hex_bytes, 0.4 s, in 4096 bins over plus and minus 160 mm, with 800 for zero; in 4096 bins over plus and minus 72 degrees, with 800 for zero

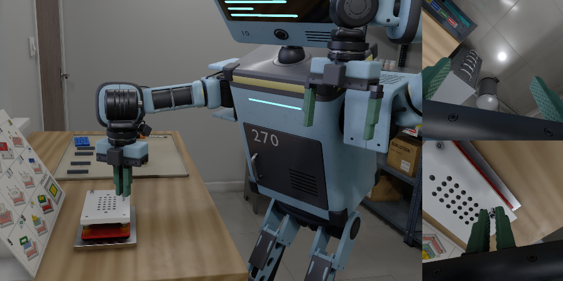R -193 371 873, 1 100 1, 96 0 -27, 9. L 239 154 704, 0 100 0, 70 0 -72, 110. Base. Camera 491, 1 26 96, 100 -5 0

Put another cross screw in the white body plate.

6BB89F8087F77FF70EFFF800800800800800800000800800800
